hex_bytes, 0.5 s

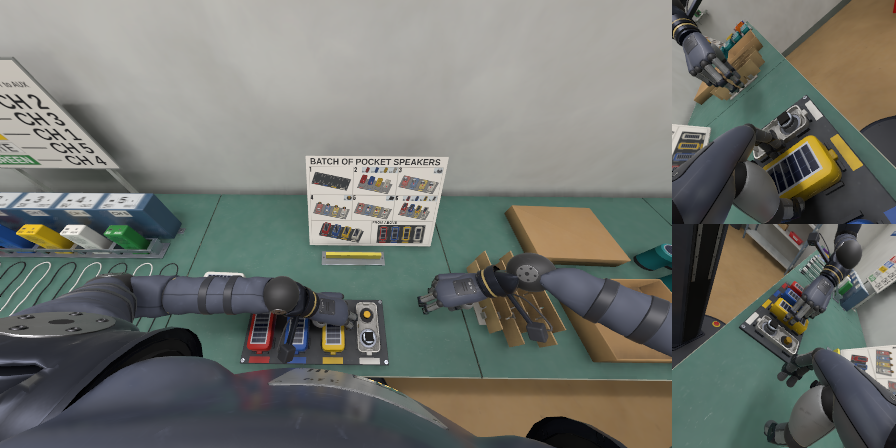R 265 595 161, 0 100 0, -100 0 0, 52, tips 15 13 124, 24 80 126, 6 80 126, -10 40 66, -21 39 60. L -5 645 132, 0 100 0, -100 0 0, 52, tips 15 -13 124, 23 -79 125, 6 -79 125, -10 -43 56, -22 -42 51. Base. Camera 683, 0 81 58, 100 0 0

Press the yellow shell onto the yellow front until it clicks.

8008008008008008007678008008008008008008008008008008008008008008008038027A78008008009C97D696386B80575E81C7FF760829800800800800800800800800800
